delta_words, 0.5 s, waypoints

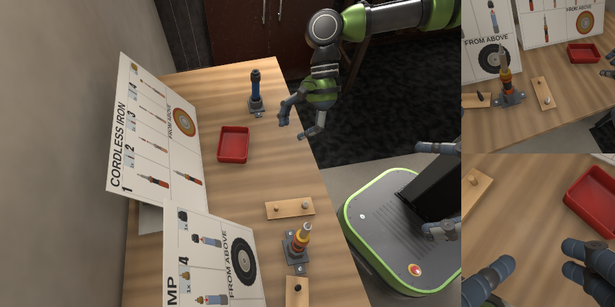R 116 552 430, -45 85 -25, -65 -12 75, 40, tips 0 -29 145, 12 29 146, -12 28 147. L 275 393 178, -79 57 23, 28 0 96, 126, tips 0 75 145, 12 -74 147, -12 -74 147. Camera 682, -7 84 54, 100 9 0

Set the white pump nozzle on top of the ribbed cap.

R right 59 down 61 near 140 tipnear 6 ccw 21 tipleft 22 open 1t500501500i500500500m500499500 L right 0
